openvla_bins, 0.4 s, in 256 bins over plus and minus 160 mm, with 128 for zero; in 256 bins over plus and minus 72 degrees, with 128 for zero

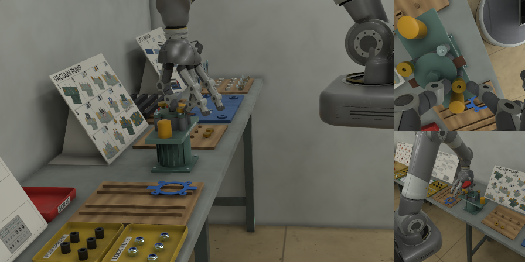R -42 -71 1567, 6 96 27, 77 14 -63, 24, tips 0 -26 176, 30 108 169, 0 22 178, -30 108 169. Base. Camera 541, -6 -96 -27

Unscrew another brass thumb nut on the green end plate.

128 127 127 132 205 150 42 128 129 128 128 132 125 128 130 128 128 132 125 128 128 128
